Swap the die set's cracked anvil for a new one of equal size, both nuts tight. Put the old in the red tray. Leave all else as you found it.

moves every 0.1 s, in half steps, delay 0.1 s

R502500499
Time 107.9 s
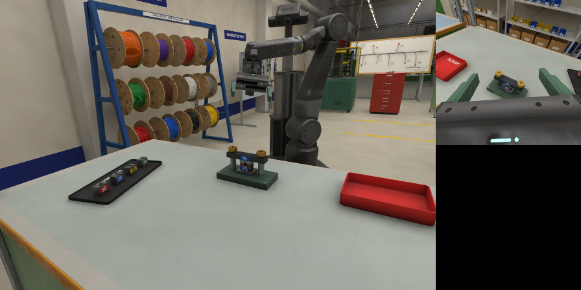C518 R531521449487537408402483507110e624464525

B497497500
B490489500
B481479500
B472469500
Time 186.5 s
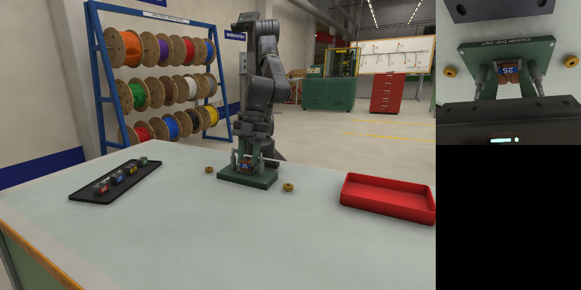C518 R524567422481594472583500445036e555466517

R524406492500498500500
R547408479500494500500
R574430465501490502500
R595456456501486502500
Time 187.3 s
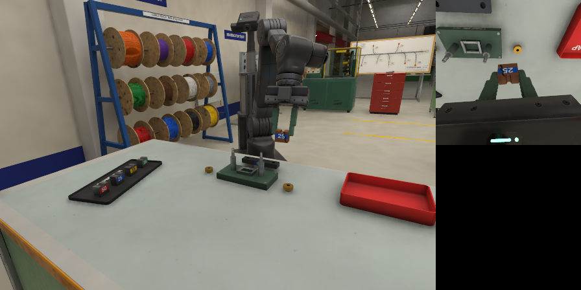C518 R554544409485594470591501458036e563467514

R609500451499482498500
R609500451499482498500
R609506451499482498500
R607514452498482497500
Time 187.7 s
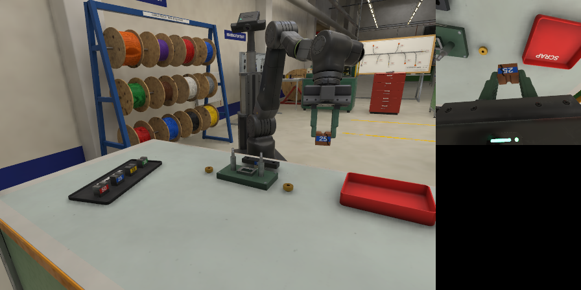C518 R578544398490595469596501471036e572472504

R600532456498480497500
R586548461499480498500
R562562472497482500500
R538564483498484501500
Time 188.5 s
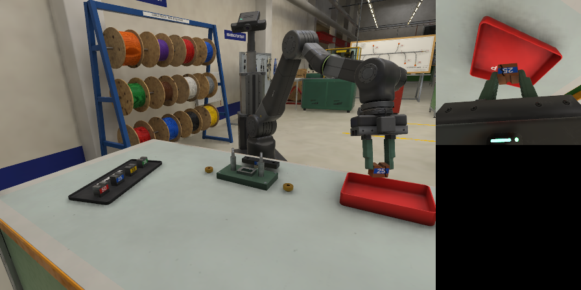C518 R602563387497594467600500493036e582481493

hold
R498512501
R498530501
R497546502
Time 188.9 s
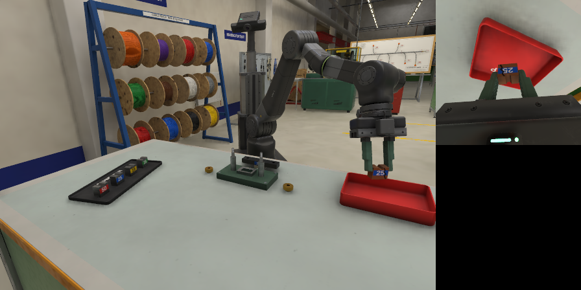C518 R602565387497594467600500492036e582482492

R497548502
R500538503
R500522503
R500510503
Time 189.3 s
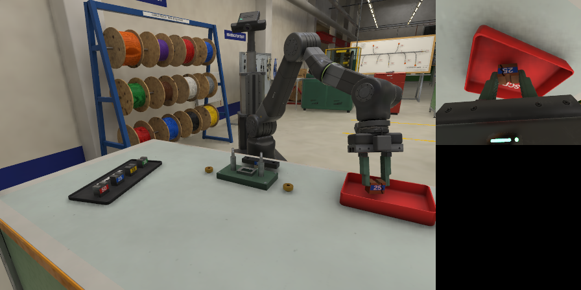C518 R602575387497594467600500492036e584483489

R497506502498500501516
hold
hold
hold
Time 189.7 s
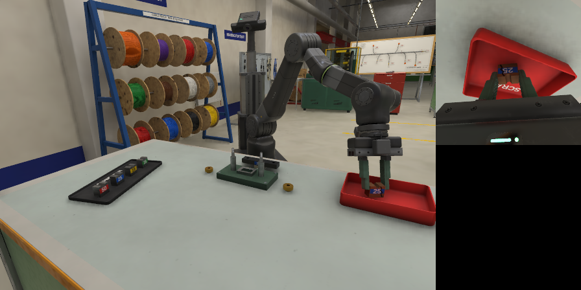C518 R602576387497594466600500492036e584484489

hold
hold
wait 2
R498478501
R497454502
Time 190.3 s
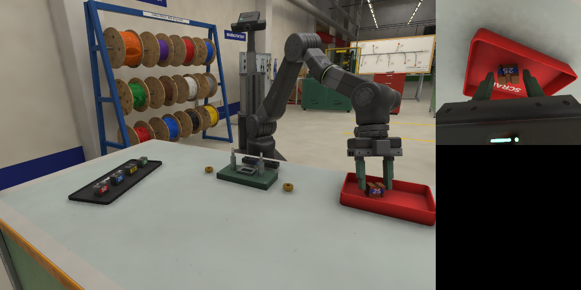C518 R602575387497594466600501493052e583483490

R484426505500504497500
R465414510502510496500
R431420516501518494500
R400440522502528493500
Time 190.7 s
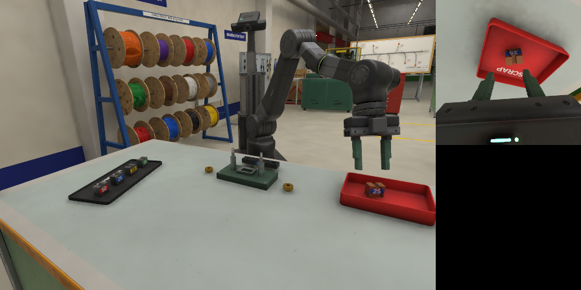C518 R594559389497594467599498485052e578478495

R380460525504532492500
R374478527505534494500
R372490528505534496500
R374494527506534498500
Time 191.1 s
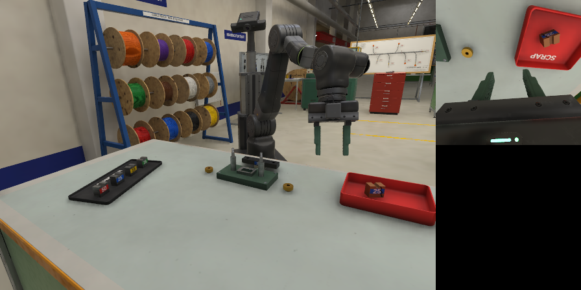C518 R568553394494595471592494461052e567474500

R374498527507536499500
R374498527507536499500
R375498528507536499500
R374498530507534502500
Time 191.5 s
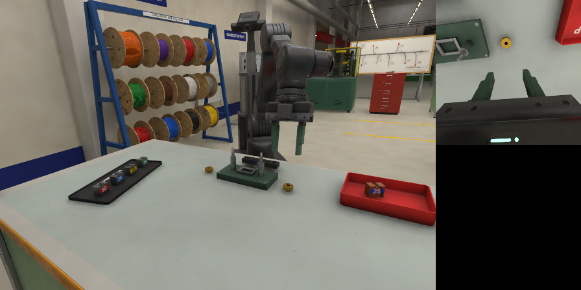C518 R540553399488597478578496438052e559473500

R374500527508534504500
R374500527506536505500
R375498528505536504500
R375498528504536505500
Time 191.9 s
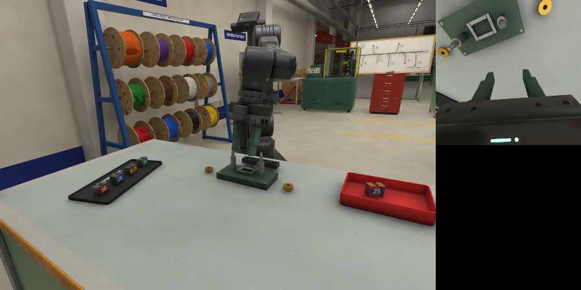C518 R513553404482597487560501420052e550475498

R374498527505536506500
R377498527505536506500
R377500527503534508500
R375498528502534509500
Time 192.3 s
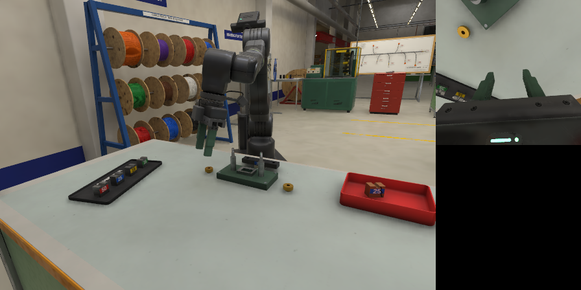C518 R486553409476597496536505407052e540478493

R375498528503536510500
R375498528501536512500
R376500526500534510500
R377502527497534510500
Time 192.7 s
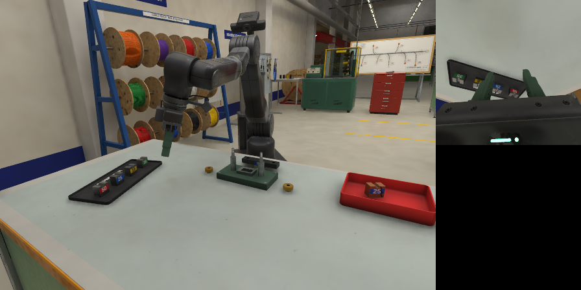C518 R458553414469595504510508401052e528485487

R377510527497534510500
R382516528495532509500
R400528522493532508500
R425536518493530508500
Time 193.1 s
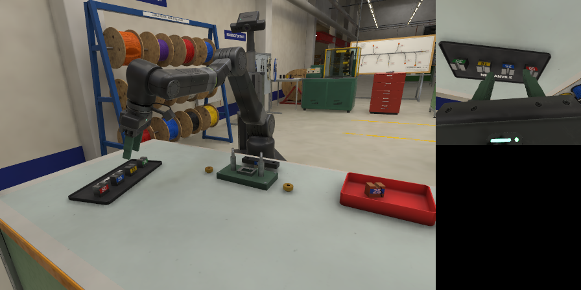C518 R433557419466593509485504401052e514496482

R456538512495524506500
R481530508494516505500
R498514504497508502500
hold
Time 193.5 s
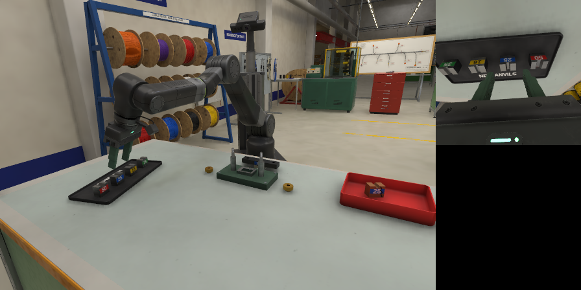C518 R426564421464593511472500404052e510499481

R503498500
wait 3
R504498502
R504496502
R504496502
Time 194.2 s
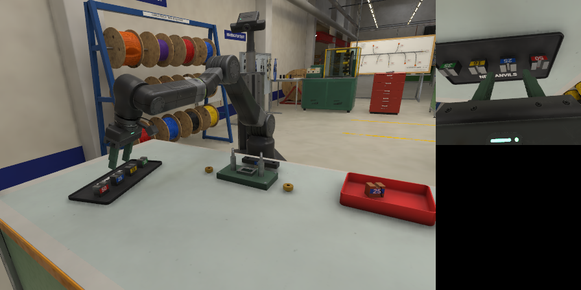C518 R427564421464593511472501404052e510499481

hold
hold
R491514505
R480532510
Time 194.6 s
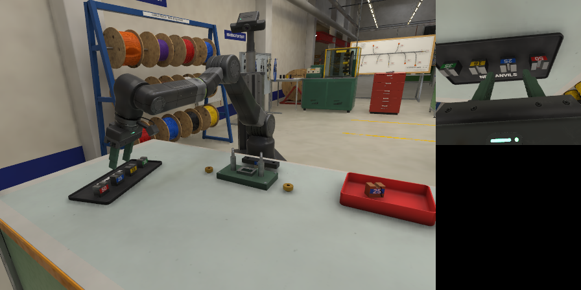C518 R426565421464593511472500404052e510500481

R479544512
R485542509
R492534506
R498524504
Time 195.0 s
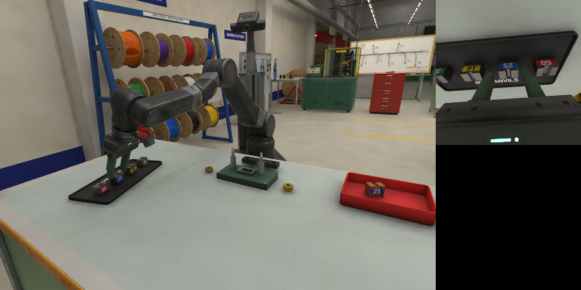C518 R422574422464593511472501404052e507503480

R501512502
hold
hold
R502496503498500501460
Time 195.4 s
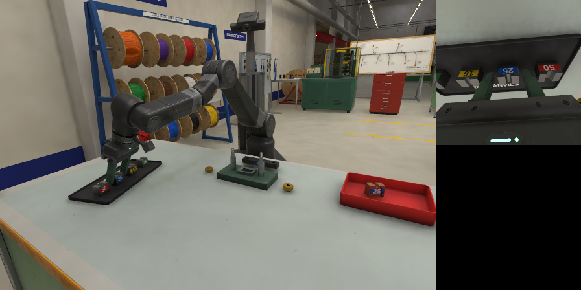C518 R422576422464593511472501404052e507503479

R502496503498500501460
R501498502500500500460
hold
R503498500500500500460
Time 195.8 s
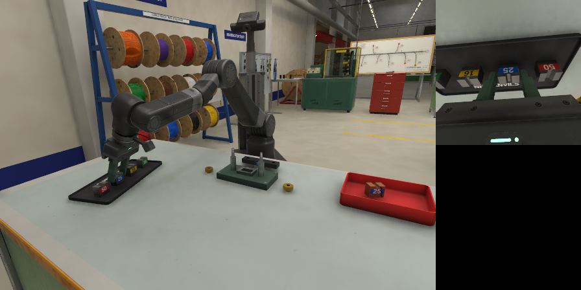C518 R422576422464593511472500404035e507503480

hold
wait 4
R502478503
R502456503
R507426502500496500500
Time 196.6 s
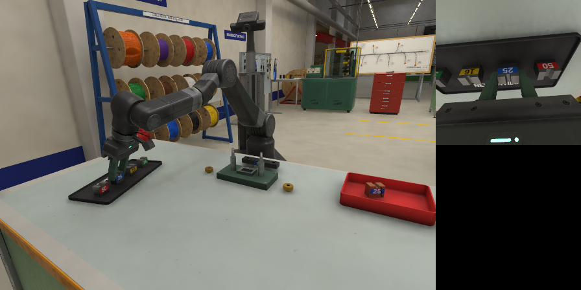C518 R422572422464593511472500404036e507502480

R516408501502492499500
R544402501503482498500
R575412502504472495500
R602434502504464495500
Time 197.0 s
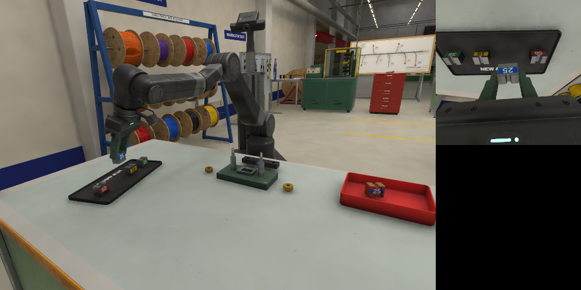C518 R431553422465593508485503401036e514493485

R617460501502458493500
R622480501499454493500
R624490503497454492500
R625496502495454494500
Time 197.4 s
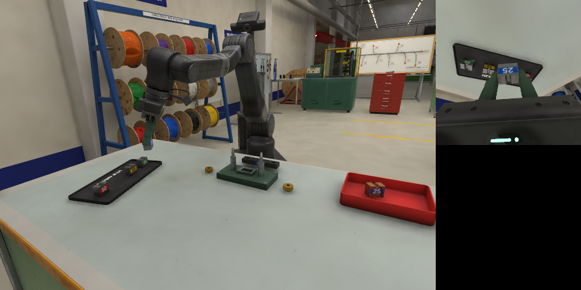C518 R456548422468595497518502402036e530478497

R627498500495454496500
R625496502494456499500
R625496502494456499500
R624498500494454499500
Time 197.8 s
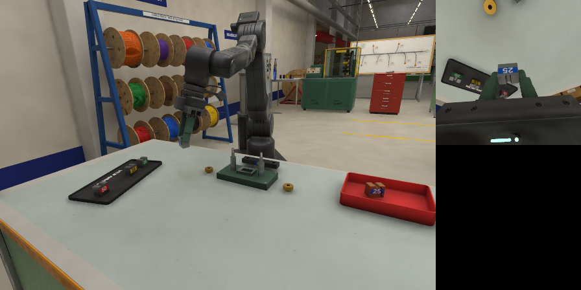C518 R483548422473595483550499413036e543469510

R624498500494454502500
R625502502496456505500
R625510502498458507500
R617528501499464506500
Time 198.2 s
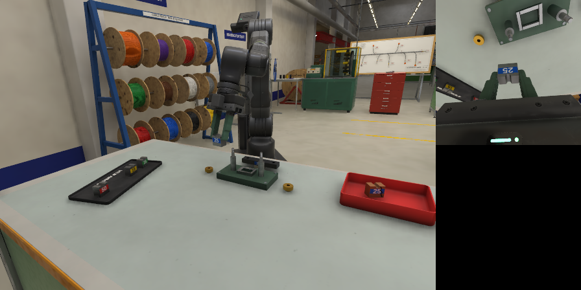C518 R510549422477593472576499434036e552465521

R600546501501474504500
R561564501500486503500
R523574500
R503560500
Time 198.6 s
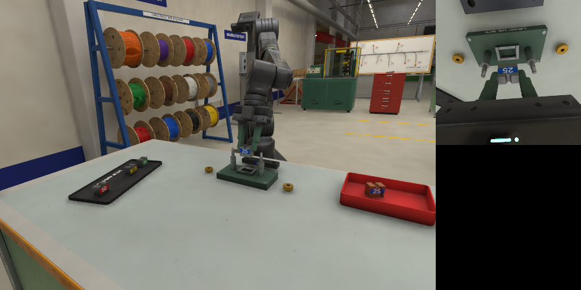C518 R524562422479593469583501445036e555465520

R498538501
R500514503500500500500
hold
hold
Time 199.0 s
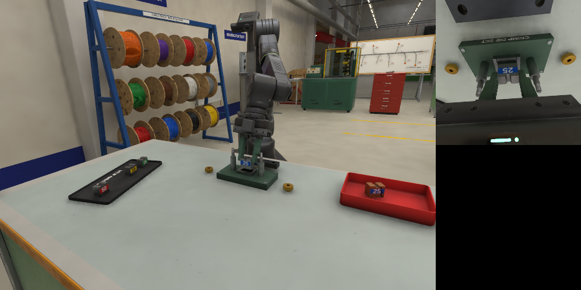C518 R524568422479593469583501445036e555466517

hold
hold
R498498501
hold
R498500501
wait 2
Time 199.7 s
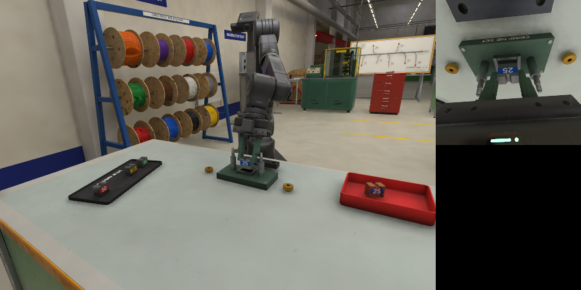C518 R524568422479593469583501445036e555466517

R500506503
R501516504
R501520502
R501516502
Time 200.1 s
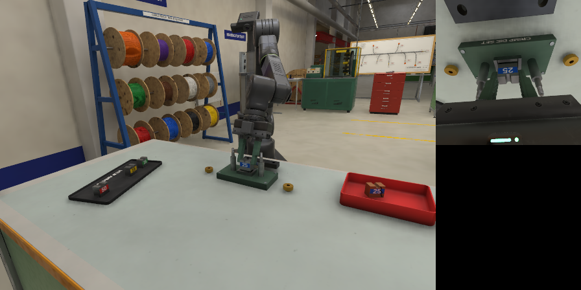C518 R524570422479593469583501445036e555467515

hold
R500500503
hold
hold
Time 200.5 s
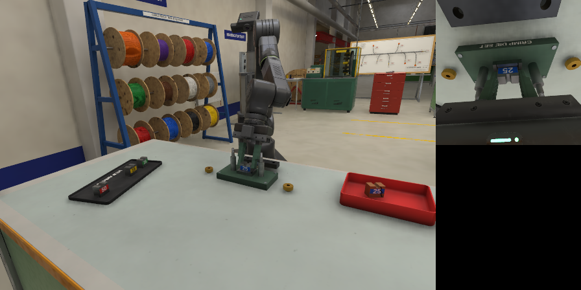C518 R524572422479593469583500445036e555467515

R500500503500500500510
R500500503500500500508
hold
hold
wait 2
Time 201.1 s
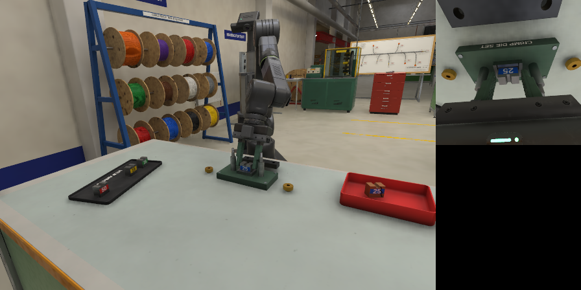C518 R524572423479593469583500445044e555467515

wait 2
R501482502
R501464502
R501448502
R502440503
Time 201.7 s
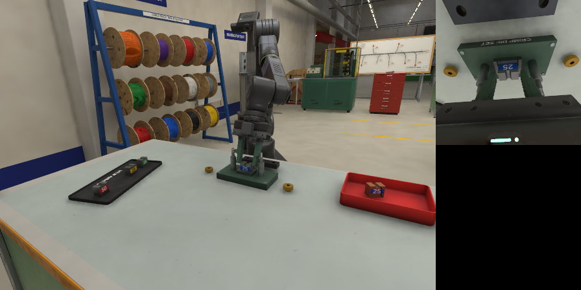C518 R524567423479593469583501445044e555466518

R507442512501494502500
R513450523504484505500
R522466538509460508500
R529484551515436513500
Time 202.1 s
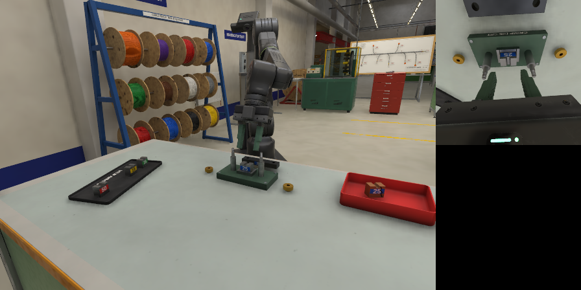C518 R526556426480593469588503452044e556463528

R533494555518420517500
R534500554518410519500
R530512552516406518500
R528524549513406517500
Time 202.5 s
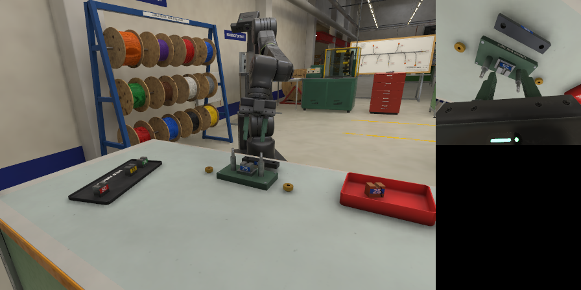C518 R533555437486594470597518513044e556462538

R522538538512408519500
R516546528511412517500
R509542515508432514500
R505530506505456509500
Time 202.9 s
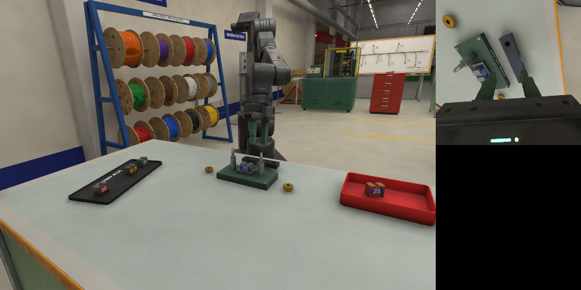C518 R537564445494596471566526570044e556461540

R501516502501478504500
hold
hold
hold
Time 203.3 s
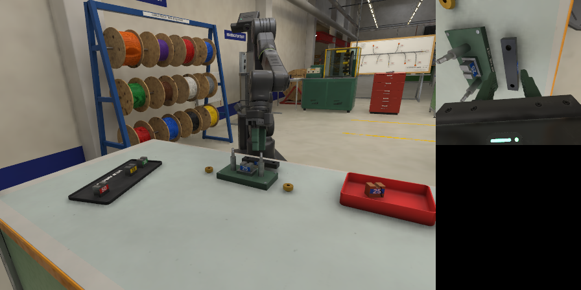C518 R537567445495596471554527579044e556462539

R502510499513500497500
R504522495525500496500
R503528490534500494500
R502528493537500492500
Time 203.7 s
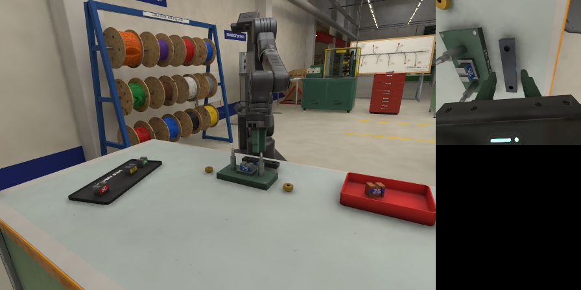C518 R538570444497598483555516582044e556463528

R504532495528500494500
R503532498514500499500
R503528500504500499500
R501524502502500499460
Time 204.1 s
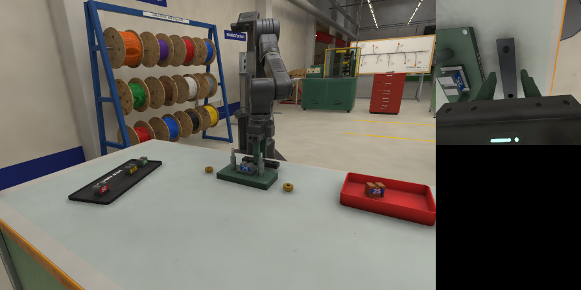C518 R538577443500600500555500583044e556466517

R500514503500500500460
R500504503498500501460
R501498502498500501460
R501498502500500500500
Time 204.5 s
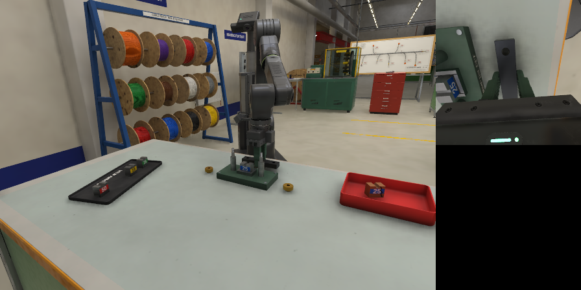C518 R538579443500600500555500583028e556466516

hold
hold
hold
R501482502
R500460500
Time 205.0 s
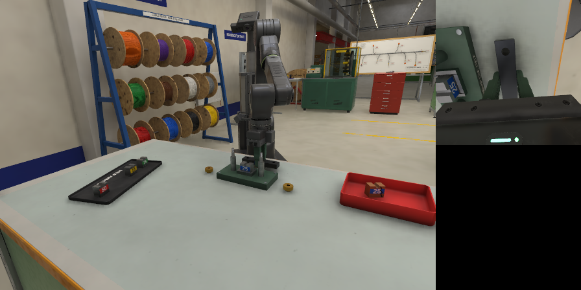C518 R538579443500600500555500583028e556466517

R498432497
R493410491
R480404475
R468414456
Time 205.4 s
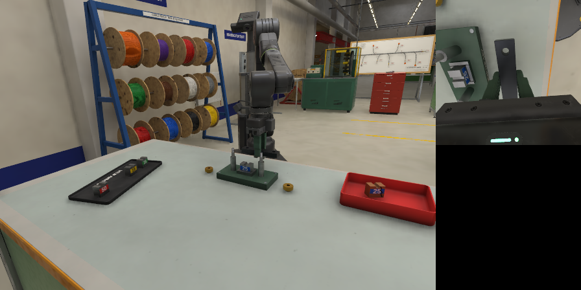C518 R537564441500600500555500583028e555465522

R457446437
R450478430
R455498439
R467502455
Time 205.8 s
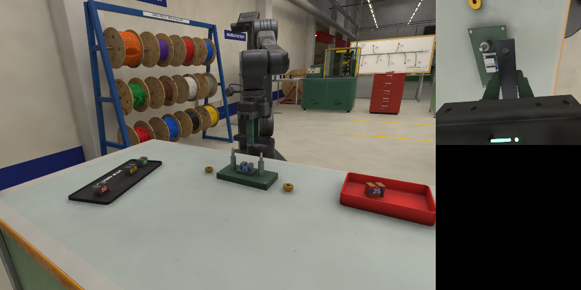C518 R528555428500600501555499583028e552468511

R482504476
R494506492
R500504500
hold
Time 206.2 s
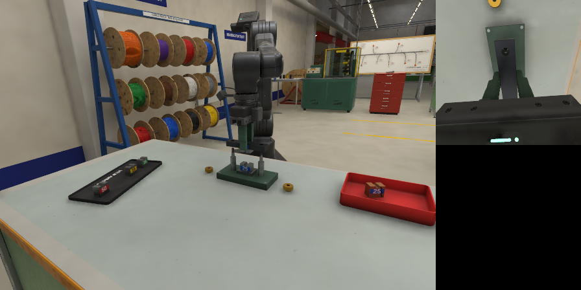C518 R524557423500600500555500583028e551470507

R501496502
hold
R501496502
R501504502
R501514502
R500518503
